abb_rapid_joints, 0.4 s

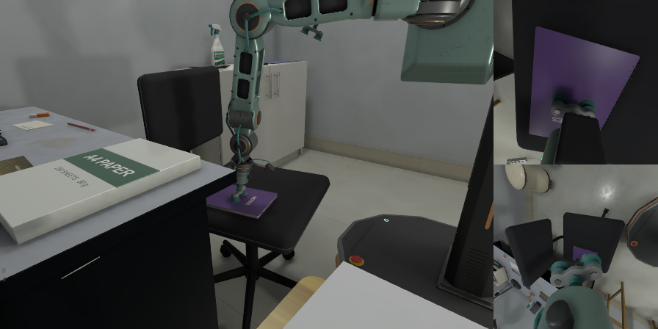R joints 151 6 54 119 31 -16 82, 458 16 950, 36 24 -90, -75 -50 -43, 40. L joints 92 22 9 88 9 5 -9, 496 365 477, 14 4 -99, 23 -97 -1, 0. Torso joints 513. Camera -80 968 926, 62 -69 -37, -76 -65 -3
T_ROB_R: MoveAbsJ [151.1,5.8,53.8,119.2,31.3,-15.7,82.1], vmax, fine, tool0;
T_ROB_R: g_MoveTo 40.0;
T_ROB_L: MoveAbsJ [92.1,21.9,8.7,88.1,8.8,4.6,-9.2], vmax, fine, tool0;
T_ROB_L: g_MoveTo 0.0;
Set_torso [512.5];

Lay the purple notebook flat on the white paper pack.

T_ROB_R: MoveAbsJ [151.2,5.8,53.9,119.2,31.4,-15.7,82.1], vmax, fine, tool0;
T_ROB_L: MoveAbsJ [100.0,23.9,7.9,96.3,11.0,5.8,-9.8], vmax, fine, tool0;
